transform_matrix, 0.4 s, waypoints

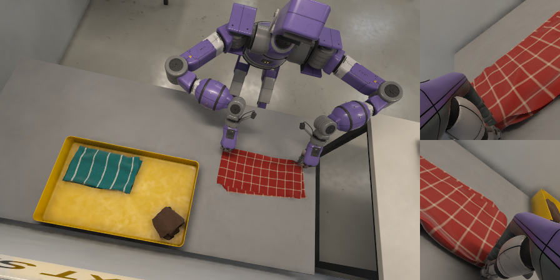R 528 -110 821, 3 0 -100, 100 3 3, 0, tips 15 43 125, 16 55 126, 6 45 63, -10 44 55. L 520 235 822, 3 1 -100, -100 -3 -3, 0, tips 16 -39 124, 17 -53 126, 7 -45 63, -10 -43 55. Base. Camera 939 -240 1882, -38 4 -93, -20 97 12
right matrix: -0.026 0.999 0.034 0.528 1.000 0.026 0.003 -0.110 0.002 0.034 -0.999 0.821; gripper: 0.000; thumb: 0.015 0.043 0.125; index: 0.016 0.055 0.126; middle: 0.006 0.045 0.063; ring: -0.010 0.044 0.055
left matrix: 0.032 -0.999 0.032 0.520 -0.999 -0.032 0.005 0.235 -0.004 -0.032 -0.999 0.822; gripper: 0.000; thumb: 0.016 -0.039 0.124; index: 0.017 -0.053 0.126; middle: 0.007 -0.045 0.063; ring: -0.010 -0.043 0.055
base: 0.000 0.000 0.000

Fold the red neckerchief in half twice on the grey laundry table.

right matrix: -0.026 0.999 0.034 0.509 1.000 0.026 0.003 -0.110 0.002 0.034 -0.999 0.890; thumb: 0.018 0.071 0.113; index: 0.022 0.026 0.113
left matrix: 0.032 -0.999 0.041 0.499 -0.999 -0.032 0.002 0.233 -0.001 -0.041 -0.999 0.889; thumb: 0.018 -0.062 0.114; index: 0.021 -0.028 0.114; middle: 0.007 -0.044 0.063; ring: -0.010 -0.042 0.056
